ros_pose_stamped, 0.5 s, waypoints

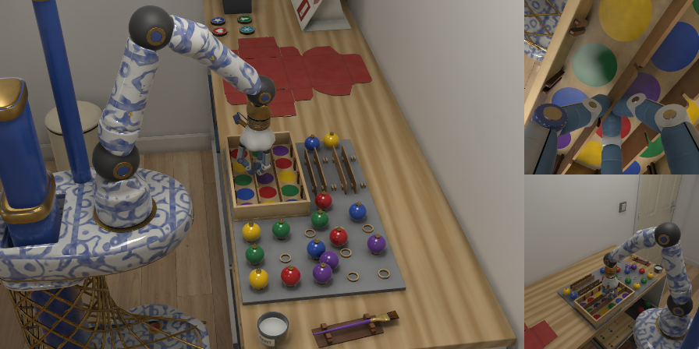R 406 97 65, -6 2 -100, 100 3 -6, 1, tips 0 -10 147, 7 4 145, -6 4 146. Base. Camera 254 -1313 1191, 9 77 -63, 99 -12 0
pose: {position: {x: 0.4058, y: 0.0971, z: 0.0651}, orientation: {x: -0.697, y: -0.717, z: 0.012, w: 0.028}}
gripper: {position: 0.0008}
thumb: {thumb_x: 0.0000, thumb_y: -0.0096, thumb_z: 0.1466}
index: {index_x: 0.0070, index_y: 0.0044, index_z: 0.1448}
middle: {middle_x: -0.0063, middle_y: 0.0038, middle_z: 0.1456}
base: {forward: 0.0000, left: 0.0000, turn_left: 0.000}

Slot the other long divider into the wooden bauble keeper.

pose: {position: {x: 0.4056, y: 0.0971, z: 0.0554}, orientation: {x: -0.697, y: -0.716, z: 0.012, w: 0.028}}
gripper: {position: 0.0000}
thumb: {thumb_x: -0.0010, thumb_y: 0.0034, thumb_z: 0.1396}
index: {index_x: 0.0030, index_y: -0.0056, index_z: 0.1408}
middle: {middle_x: -0.0003, middle_y: -0.0062, middle_z: 0.1406}
base: {forward: -0.0001, left: -0.0001, turn_left: 0.000}
